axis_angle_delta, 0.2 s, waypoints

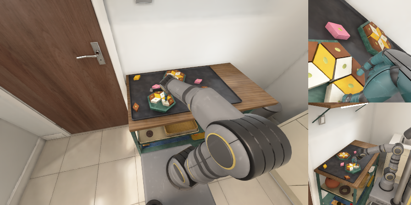R 439 -17 47, 0 0 -100, 90 -44 0, 27, tips 13 12 105, 12 66 105, 5 37 61. Base. Camera 14 144 528, 62 -12 -77, -19 -98 0

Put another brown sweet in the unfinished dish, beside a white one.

position: -0.1 -0.1 0.5; gripper: 3.1; thumb: 0.0 -0.5 0.0; index: 0.0 0.5 0.0; middle: 0.0 0.0 0.0
base: 0.0 0.0 0.0
